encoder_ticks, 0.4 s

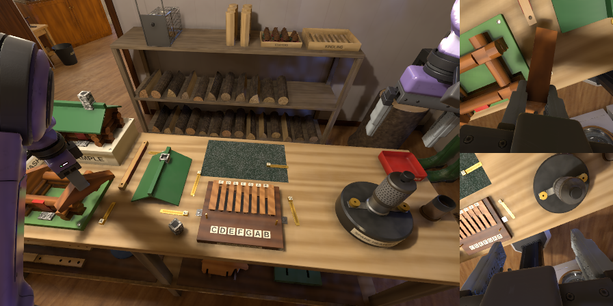R joints 169 21 9 93 7 -96 51, 481 -301 1209, 0 0 -100, -22 -97 0, 94. L joints 141 -7 -42 107 55 -63 -75, 433 457 1009, 0 -1 -100, -56 -83 1, 27. Torso joints 771. Base. Camera 130 7 1488, 68 7 -73, 10 -100 0
3974,2282,2147,3104,2129,960,2628,94,3656,1966,1566,3261,2674,1335,1194,27,771,0,0,2048

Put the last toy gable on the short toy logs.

3975,2282,2146,3104,2129,960,2628,94,3606,2020,1512,3162,2693,1281,1406,18,771,0,0,2048
